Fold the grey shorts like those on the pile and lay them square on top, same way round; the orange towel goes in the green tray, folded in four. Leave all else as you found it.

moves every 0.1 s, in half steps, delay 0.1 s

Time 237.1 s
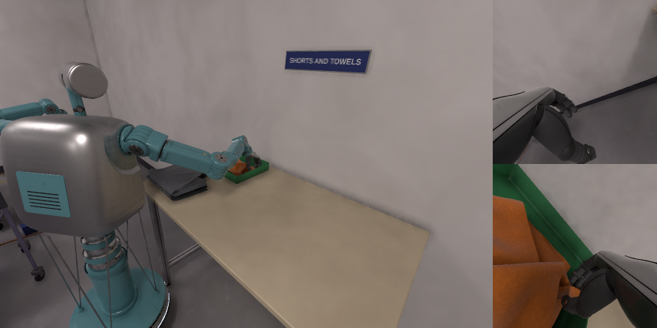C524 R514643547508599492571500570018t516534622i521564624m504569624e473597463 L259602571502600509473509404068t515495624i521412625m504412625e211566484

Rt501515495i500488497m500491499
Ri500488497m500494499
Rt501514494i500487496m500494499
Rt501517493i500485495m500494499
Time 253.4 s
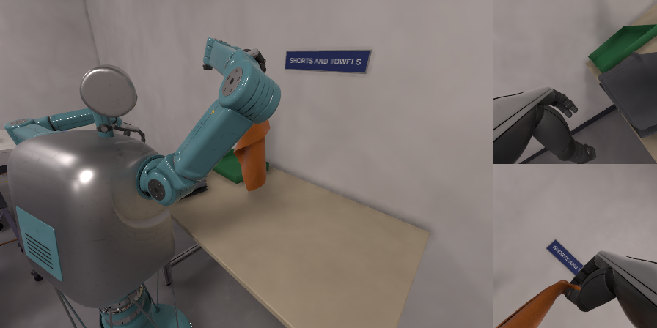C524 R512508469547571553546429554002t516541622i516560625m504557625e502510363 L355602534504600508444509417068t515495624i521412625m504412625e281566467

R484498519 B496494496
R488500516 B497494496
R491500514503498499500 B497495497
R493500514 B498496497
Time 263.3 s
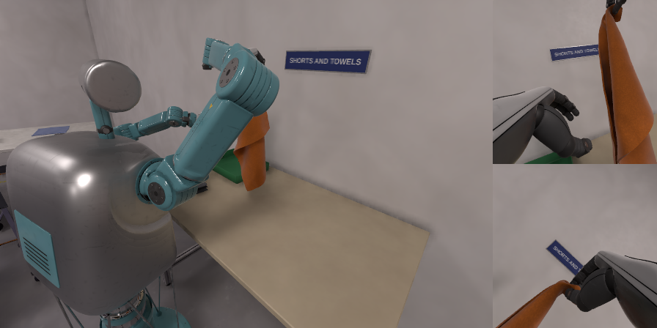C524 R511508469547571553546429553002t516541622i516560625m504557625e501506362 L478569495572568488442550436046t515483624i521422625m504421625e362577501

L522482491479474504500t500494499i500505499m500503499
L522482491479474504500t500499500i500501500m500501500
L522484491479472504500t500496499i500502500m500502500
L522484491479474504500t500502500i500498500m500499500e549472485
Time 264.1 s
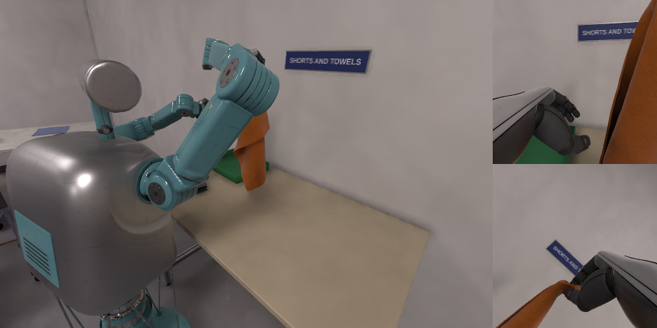C524 R511508469547571553546429553002t516541622i516560625m504557625e501506362 L488562492572569493471521406039t515479624i521426625m504424625e384569495

L516486495482480504500t500501500i500501499m500499500
L516486495483480502500t500497500i500504499m500501500e534470478
L515488494485480504500t499503500i501500500m500503500e529460479
L515490494486482505500e523456480
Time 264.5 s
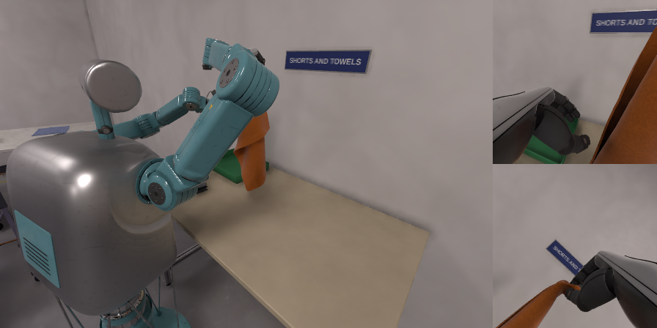C524 R511508469547571553546429553002t516541622i516560625m504557624e501506362 L491559491571570495486507401036t515477624i521428625m504425625e392564491

L511490496489486502500t500502500i500499500e514462485
hold
hold
L500500500
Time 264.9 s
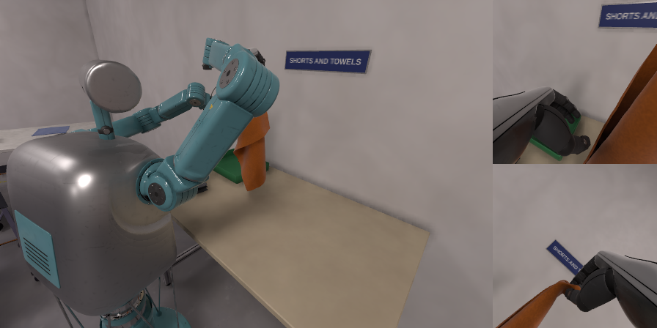C524 R511508469547571553546429553002t516541622i516560625m504557625e501507362 L493558490571571496494500400036t515479624i521428625m504428625e396557488

hold
L506500499
L515504496e505492494
L524506495t500499500e511484488
L528508496t500495500i500502500m500501500e510480487
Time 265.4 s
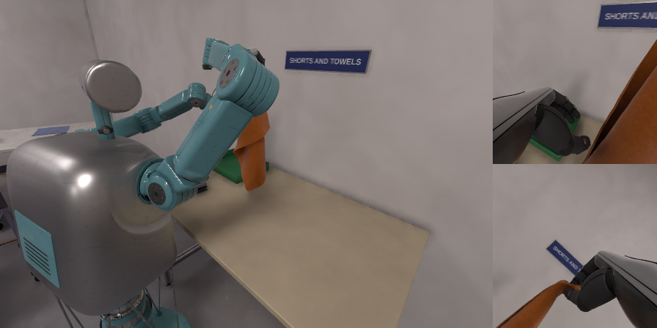C524 R511508469547571553546429553002t516541622i516560625m504557624e501507362 L495558490571571496494501400036t515479624i521428625m504428625e396556487

L528510496t500499500i500499500m500500501e511476486
L526512495t500496500i500502500m500502500e511478486
L524514495t500502500i500500501m500501500e510484487
L520516497e507492490
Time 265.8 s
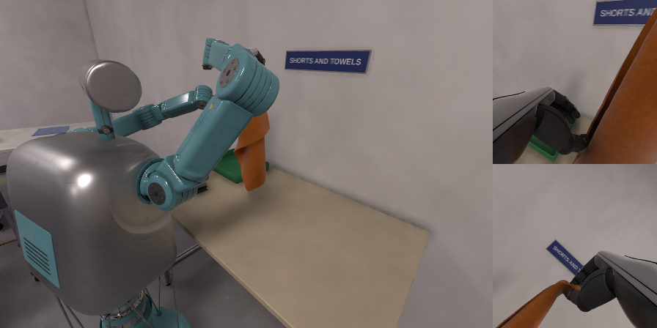C524 R511508469547571553546429553002t516541622i516560625m504557624e501507362 L501560489570571496494501400033t515476624i521428625m504428626e399551484

L514516498e505494494
L506520499500498500500m500499500e501500498
L502522501498496499500i500501499m500499500e500496500
L500524500500496500500m500500501e500498500
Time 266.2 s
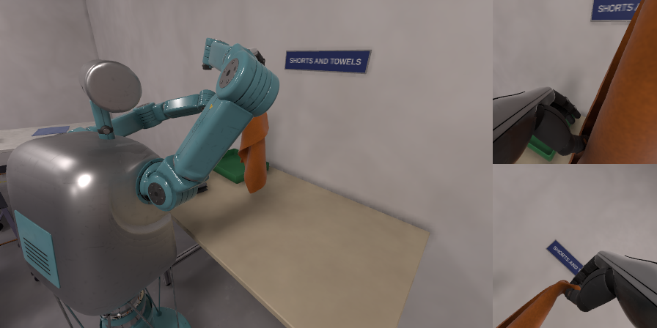C524 R511508469547571553546429553002t516541622i516560625m504557624e501507362 L504564488571571497495501400034t515478624i521428626m504429625e400550482

L497526500500494500500m500501500e500498500
L497528500500494500500m500501500e498490499
L496528502500494500500t500499500m500501499e497494500
L495528504t500495499i500502500m500502499e500504503
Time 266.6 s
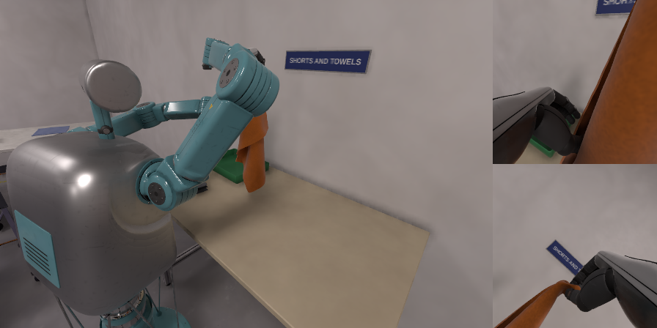C524 R511508469547571553546429553002t516541622i516560625m504557624e501507362 L504570489571571499499500400034t515478624i521429625m504429626e400549482

L494530505500496500500t500499500i500499500m500501500e498512506
L492530507500496500500t500496500i500502500m500502500e498510506
L491528508499496502500t500502501i500500501m500499501
L490526507500496500500m500499500
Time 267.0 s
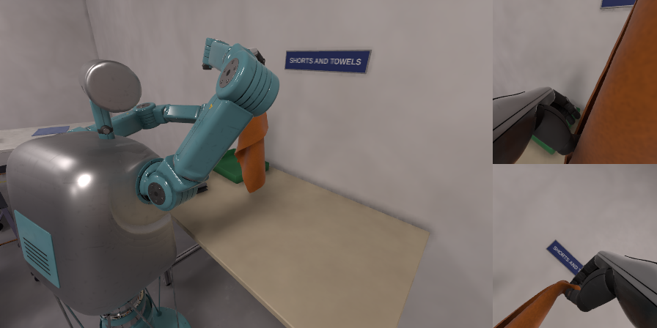C524 R511508469547571553546429554002t516541622i516560625m504557624e501506362 L502576490571570502502501400030t515475624i521430625m504431625e399551484

L491520506500496500500i500499500
L496510502t500501500
hold
L501500498
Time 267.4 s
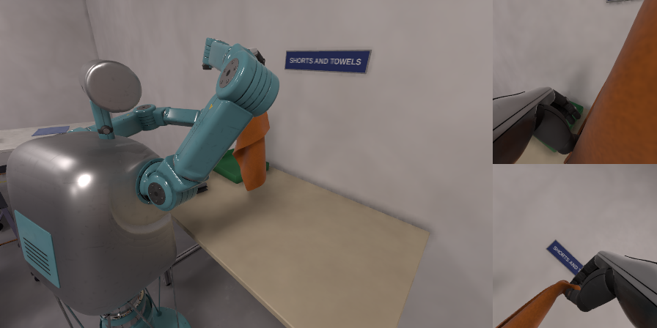C524 R511508469547571553546429553002t516541622i516560625m504557624e501507362 L501580491571570503505500400032t515477625i521430625m504430625e398552485

hold
L500500500
hold
hold
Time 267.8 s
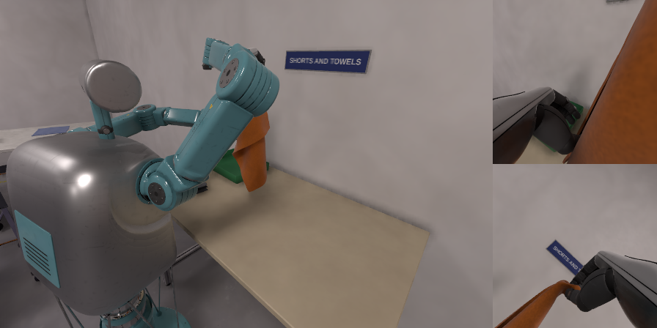C524 R511508469547571553546429553002t516541622i516560625m504557624e501506362 L501580491571571503504500400032t515477624i521429625m504430625e398552485

hold
hold
hold
hold
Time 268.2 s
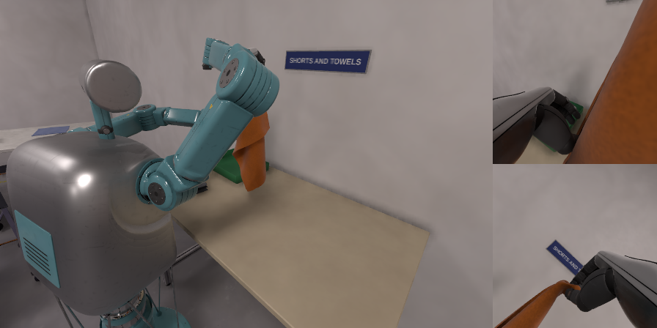C524 R511508469547571553546429553002t516541622i516560625m504557624e501506362 L501580491571571503504500400032t515477624i521429625m504430625e398553485

hold
hold
hold
hold
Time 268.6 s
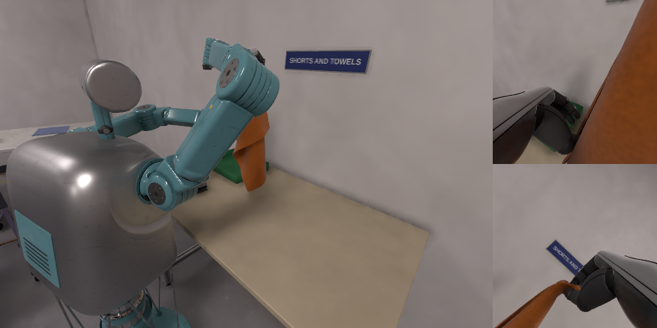C524 R511508469547571553546429553002t516541622i516560625m504557624e501506362 L501580491571571503504500400032t515477624i521429625m504430625e398553485

hold
hold
hold
hold
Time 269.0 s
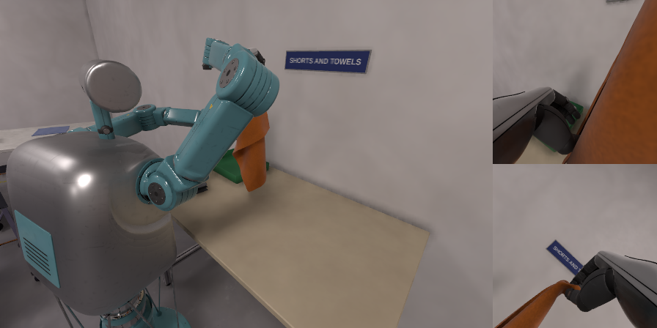C524 R511508469547571553546429553002t516541622i516560625m504557624e501506362 L501580491571571503504500400032t515477624i521429625m504430625e398552485

hold
hold
hold
L499506502
L499514504500498500500t500499500i500499500
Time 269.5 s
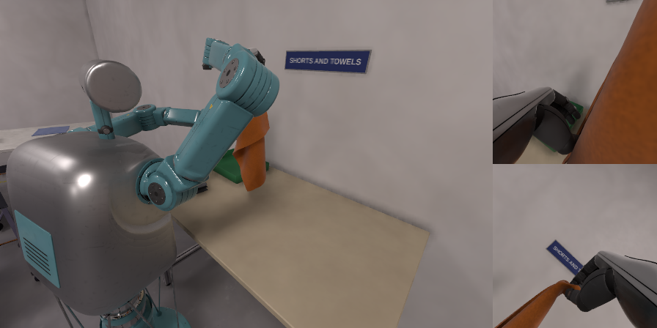C524 R511508469547571553546429553002t516541622i516560625m504557624e501506362 L501580491571571503504500400032t515477624i521429625m504430625e398552485

L498518506500496500500i500501500
L498518506500496500500m500501500
L498520506500496500500
L497522508500494500500
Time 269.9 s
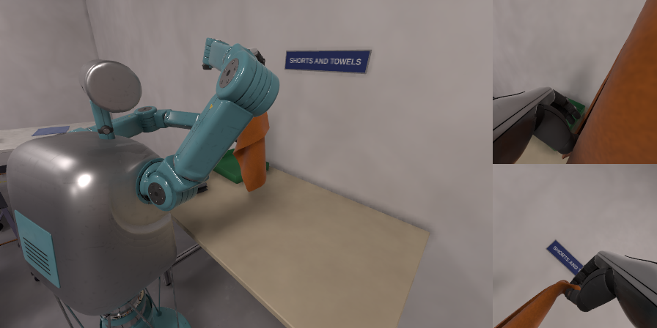C524 R511508469547571553546429553002t516541622i516560625m504557624e501507362 L500584492571571505507500400031t515476624i521430625m504430625e398554485

L497522508500494500500
L497524508500496500500i500499500
L498524506500496500500t500499500i500501500
L498522506500496500500m500501500
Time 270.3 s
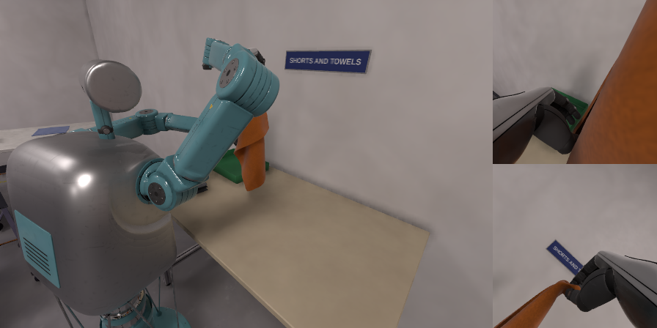C524 R511508469547571553546429553002t516541622i516560625m504557624e501506362 L500589494570571507510500401031t515476624i521430625m504431625e399557485

L498520506500496500500t500496499i500502500
L497520508500496500500t500499500i500501500
L498518506500496500500e506520499
L498514506500496500500e506522499
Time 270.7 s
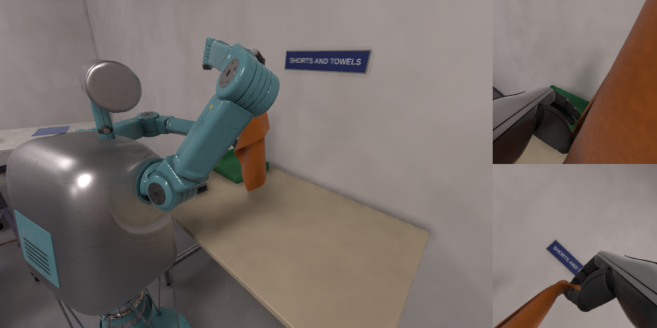C524 R511508469547571553546429553002t516541622i516560625m504557624e501506362 L499593496570571510513500401027t515474624i521432625m504431625e399560486

L500508503t500501500e503514500
hold
L500500500
hold
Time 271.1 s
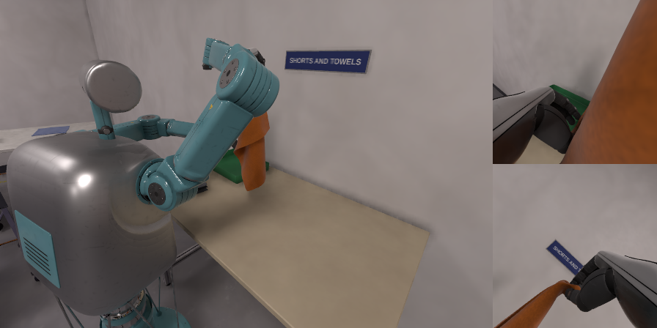C524 R511508469547571553546429553002t516541622i516560625m504557624e501507362 L499595496570571510515500401028t515475624i521432625m504432625e399563486

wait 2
Lt500497500i500502500m500502500
Lt500495500i500504500m500505500
hold
Lt500496500i500504500m500505500
Lt500501500i500499500m500499500
Lt500493498i500504499m500502499
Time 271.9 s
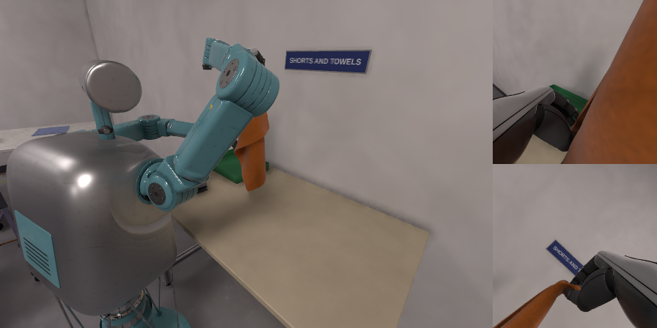C524 R511508469547571553546429553002t516541622i516560625m504557624e501507362 L499595496570571510515500401018t515470624i521436625m504437625e399563486

Lt500499500i500501500m500502500
Lt500495499i500503500m500502500
Lt501488497i500507498m500504499
Lt500501500i500501500m500500501
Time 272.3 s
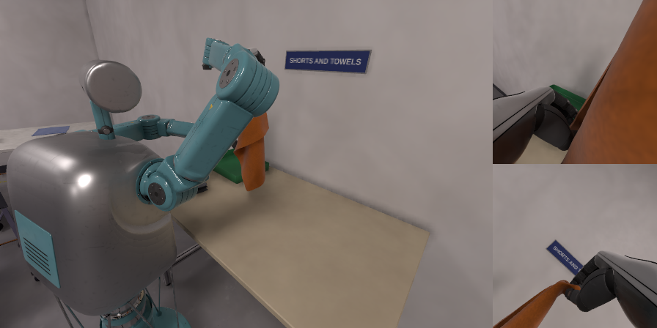C524 R511508469547571553546429553002t516541622i516560625m504557624e501507362 L499595496570571510515500401013t515467624i521438625m504438625e399563486

Lt500499500i500501500m500501500
Lt500498500i500502500m500502500
Lt501490497i500507498m500505498
Lt502481492i499513495m500508497
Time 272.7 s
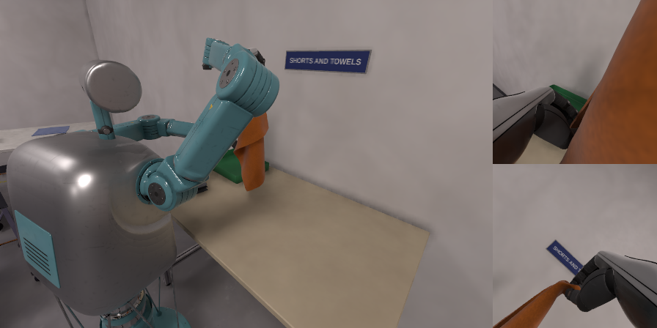C524 R511508469547571553546429553002t516541622i516560625m504557624e501507362 L499595496570571510515500401006t516462623i521442624m504440625e399563486

Lt502478490i499515494m500509496
hold
hold
Lt503478490i500515494
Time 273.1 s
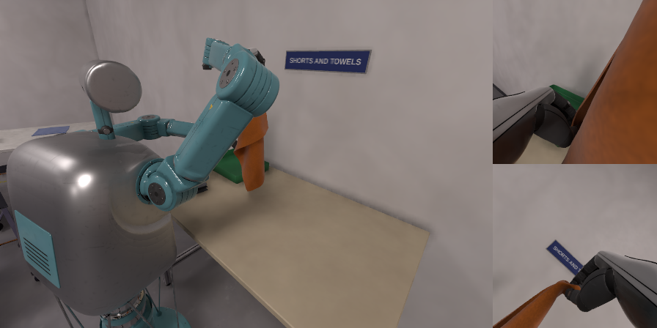C524 R511508469547571553546429553002t516541622i516560625m504557624e501507362 L499595496570571510515500401000t516459622i520443624m504445623e399563486

Li500516494m501507498
hold
Lt502478489i498517493m501507497
L497500500t502476489m500508497
L482494511499498504500
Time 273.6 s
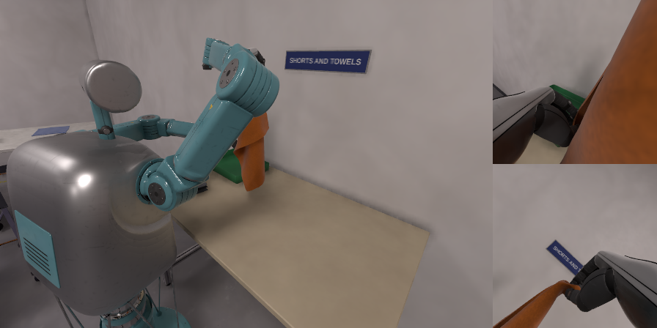C524 R511508469547571553546429553002t516541622i516560625m504557624e501507362 L499595496570571510515500401000t517459622i523444624m504446624e399563486

L466488522498496509500
L461484525499496512500i497518493
L462484524500498513500i497518492
L468484519503506510500t503475488m501508496
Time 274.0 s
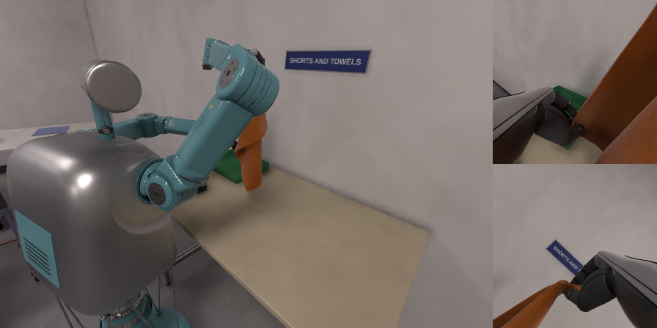C524 R511508469547571553546429553002t516541622i516560625m504557624e501507362 L493593500566574511517500401000t516459623i522444625m504446624e396561488

L474486515505516506500i501519492
L475486516506522505500e456484525
L475484516508522503500
L475484513508524503500
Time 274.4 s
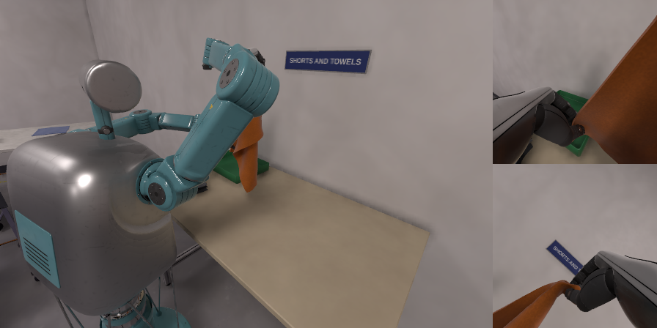C524 R511508469546571553546429553002t516541622i516560625m504557624e501507362 L487590503563578508507504400000t516460623i521444625m504447624e388558493

L475484513508526503500
L476482515508526503500
L476482515508526503500
L478484513506526505500
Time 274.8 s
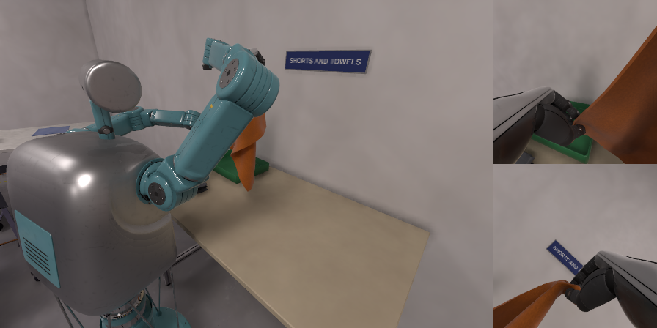C524 R511508469546571553546429554002t516541622i516560625m504557624e502507362 L481586506561579501489510401000t517460623i522444625m504447624e378557498

L478484513509526504500
L479484511509528504500
L480484513509528504500t502474488e460486507
L482484511508528503500
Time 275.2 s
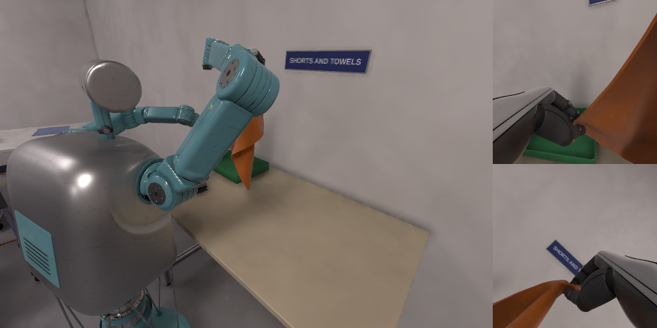C524 R511508469546571553546429553002t516541622i516560625m504557624e502507362 L476583509558581494469516406000t517460623i522444625m504447624e368556500

L482484511508528503500
L484486511509528504500
L486488509509526504500
L487488508509526504500
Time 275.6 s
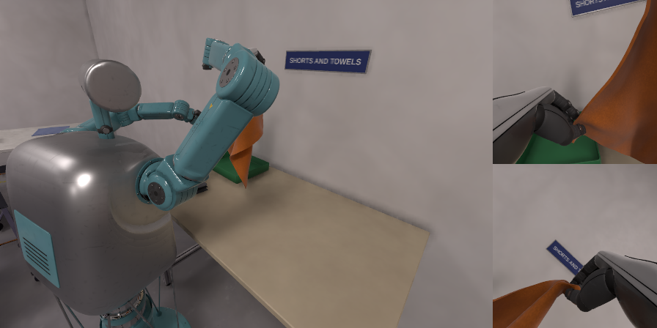C524 R511508469547571553546429554002t516541622i516560625m504557624e502506362 L472580511554583488449521416000t517460623i522444625m504448624e361554501

L487486508508526503500m501507497
L491488506508526503500
L492490507509526504500
L494492505509524504500
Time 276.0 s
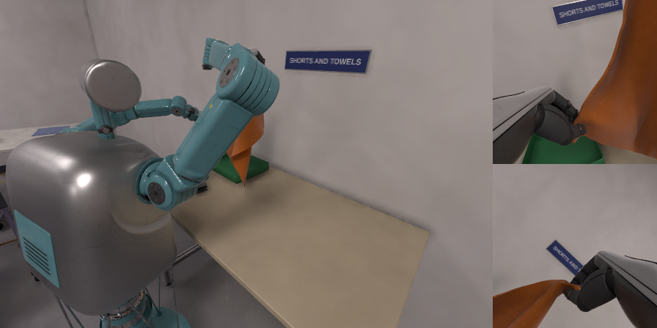C524 R511508469547571553546429553002t516541622i516560625m504557624e502506362 L469577512549586484434524429000t518460623i522444625m505448624e357553501

L495492504506524505500t501473487
L496494502506522505500
L497494500508522503500
L497496500506520502500
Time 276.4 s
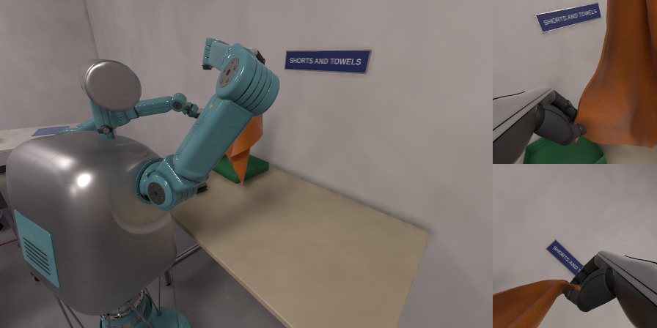C524 R511508469547571553546429553002t516541622i516560625m504557624e501506362 L468575513542588481421525443000t518460623i522444625m505449624e357554502

L499496502506520502500
L499496502505518504500
L500496500505516504500
L500498500503510502500
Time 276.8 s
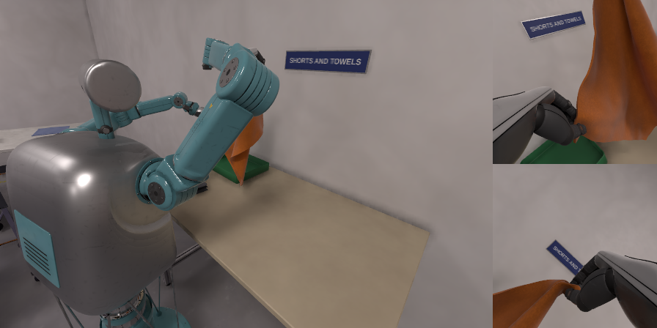C524 R511508469547571553546429553002t516541622i516560625m504557624e501506362 L467574513538590479414526457000t518460623i522444625m505449624e359556502

hold
hold
hold
hold
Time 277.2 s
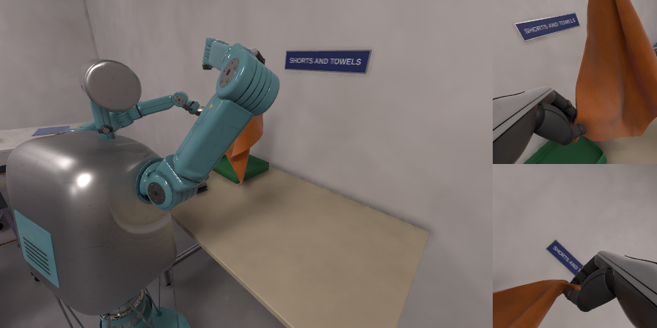C524 R511508469547571553546429553002t516541622i516560625m504557624e501506362 L467574513536591478411526461000t518460623i522444625m505449624e360556502

hold
hold
hold
hold
hold
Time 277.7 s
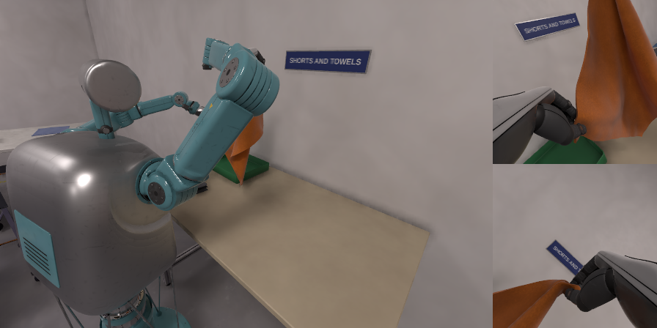C524 R511508469547571553546429553002t516541622i516560625m504557624e501506362 L467574513536591478412526461000t519460623i522444625m505449624e360556502

hold
hold
R514506491499500502500e518518496 L508494496504498498500
R529512482e536532489 L516488495508498499500e508482496
R538514476498498503500e538534483 L522486491508496499500
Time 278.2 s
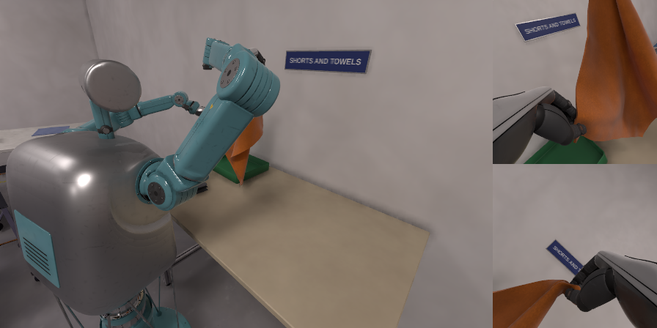C524 R512508469546571553547430554002t516541622i516560625m504557624e503508362 L468574513537591479412527461000t519460623i522444625m505449624e360556502

R539516475498498503500 L523484490508496499500
R538518473496498502500 L523484490508496499500
R542518471496498502500 L524482491510496497500
R546520472496498505500 L527484491511494498500
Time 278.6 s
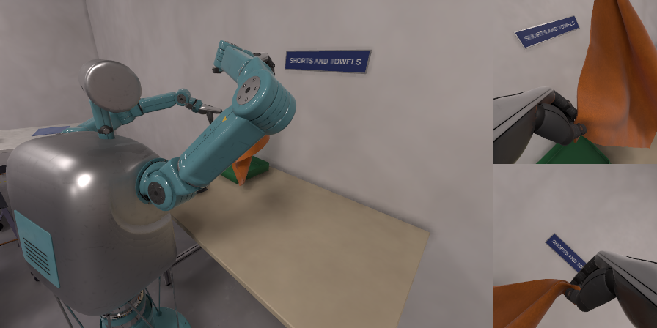C524 R520512463544573552547432556002t516541622i516560625m504557624e510515357 L473570511538592486413530460000t519460623i522444625m505449624e363551500

R547522471496498505500e519532469 L530482487511494498500
R549524469 L530482487512494497500
R549526469496498502500 L528484486512494497500
R551528469495498504500 L532484484512496497500
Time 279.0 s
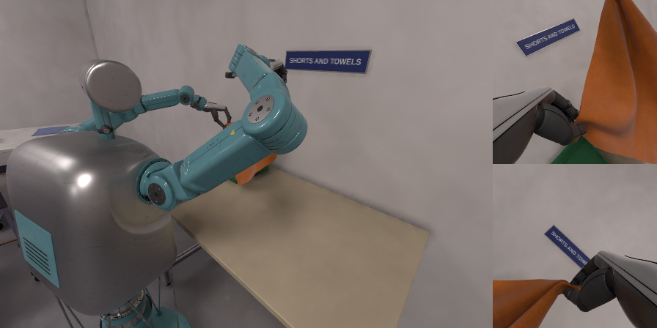C524 R531517457542575551548434558002t517541622i516560625m504557624e515522351 L479567509539592496415534459000t519460623i522444625m505449624e368547498

R551528469495498504500 L534484485512494497500
R550530467495498504500 L532486484512494497500
R550532467496498505500 L533486483514494498500
R553534467496498505500 L533488483511494498500e536478479
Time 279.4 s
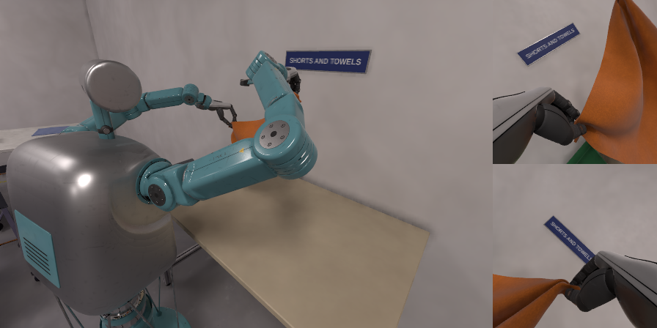C524 R541523450539578549548438562002t517541622i516560625m504557624e520532345 L486563506541591506418540459000t519460623i522444625m505449624e374544495

R553534467495498504500 L535488484510494500500
R551536469495498504500 L535490484508494499500
R550536470496498502500 L536490482508494499500
R549536469496498502500t502522490 L534492481508494499500
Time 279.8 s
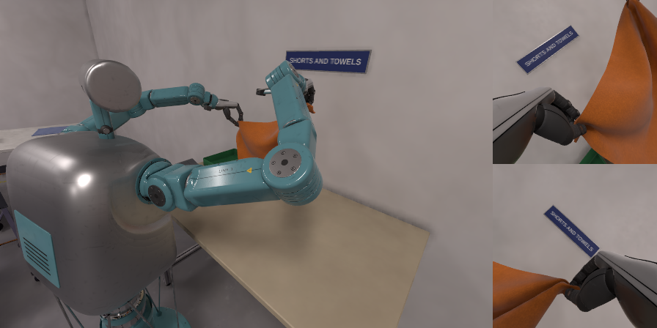C524 R553531443535581547549441564002t517541622i516560625m504557624e523544342 L494561503541590514420543459000t519460623i522444625m505449624e382540491

R547538471495498504500 L534492481507494500500
R546538472495498504500 L533492483507494500500
R545538474496498502500 L533492483508494499500
R543538473496496502500 L533492483507494498500
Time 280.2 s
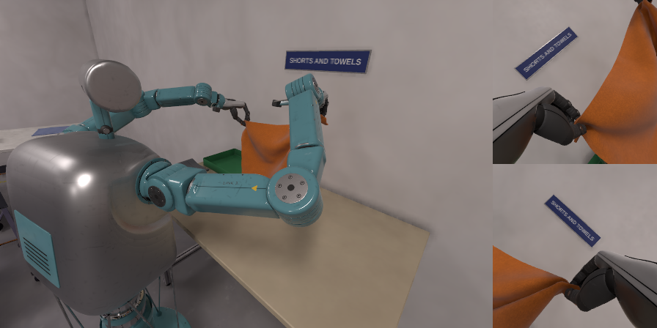C524 R563539437533583545549445567002t517541622i516560625m504556624e525555340 L501559499540589521422545458000t519460623i522444625m505449624e390539485

R542538474 L533494483506494499500
R540536477498498503500 L530496483506494499500
R537534478496498502500 L528496483506496499500e531492469
R533532480496498502500 L528496483506496499500
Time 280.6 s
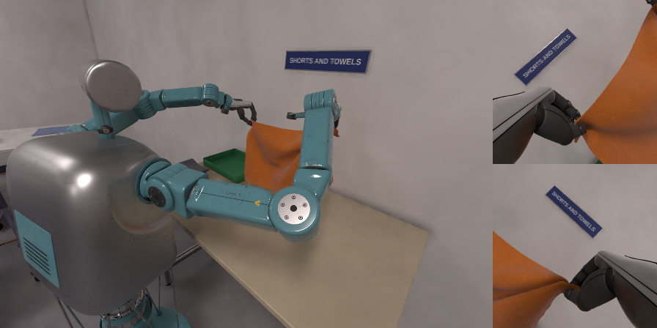C524 R572548431530585544548447570002t517541622i516559625m504556624e526564340 L508558496540588527424548456000t519460623i522444625m505449624e398539479

R532532481498498503500 L526496485506496499500
R530530483498498503500 L524498485506496499500
R526528485 L522498487506496499500
R514516491497500500500
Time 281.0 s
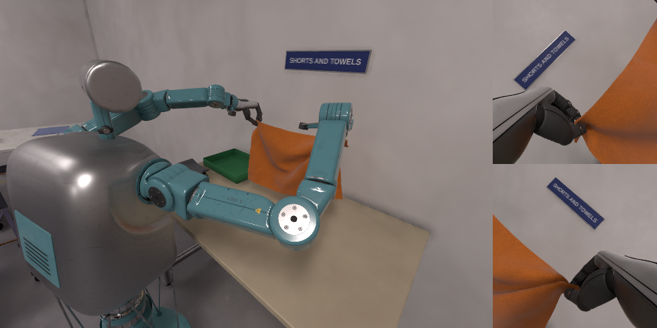C524 R579555427528586542548449572002t517541622i516559625m504556624e526569340 L514557493539587532425550456000t519460623i522444625m505449624e404538473

L504500498
hold
hold
hold
